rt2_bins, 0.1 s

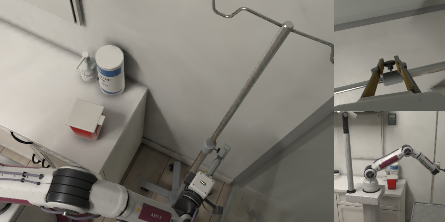R 449 -641 304, 98 -18 -10, -10 0 -99, 36. Camera 22 -523 1338, 42 10 -90, 42 -90 10

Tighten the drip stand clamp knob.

0 128 128 128 128 142 128 208
